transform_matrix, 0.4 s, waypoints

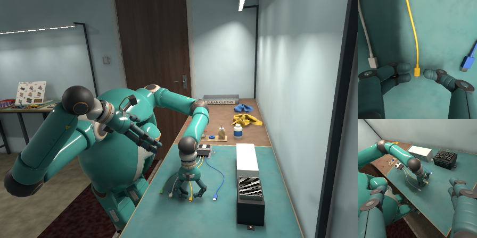R 331 -333 368, 29 73 -61, 73 -59 -35, 126, tips 0 -75 146, 12 74 147, -12 74 147. L 398 -150 12, 0 0 -100, 98 18 0, 22, tips 0 20 130, 12 -19 130, -12 -19 130. Base. Camera 701 -926 631, -37 87 -31, 93 37 -7
right matrix: 0.614 0.732 0.294 0.331 0.347 -0.585 0.733 -0.333 0.709 -0.348 -0.614 0.368; gripper: 0.126; thumb: 0.000 -0.075 0.146; index: 0.012 0.074 0.147; middle: -0.012 0.074 0.147
left matrix: -0.182 0.983 0.002 0.398 0.983 0.182 -0.001 -0.150 -0.001 0.002 -1.000 0.012; gripper: 0.022; thumb: 0.000 0.020 0.130; index: 0.012 -0.019 0.130; middle: -0.012 -0.019 0.130
base: 0.000 0.000 0.000

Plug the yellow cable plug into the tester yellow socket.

left matrix: -0.190 0.982 0.002 0.398 0.982 0.190 0.000 -0.150 -0.001 0.002 -1.000 -0.006; thumb: 0.000 0.021 0.130; index: 0.012 -0.019 0.131; middle: -0.012 -0.019 0.131
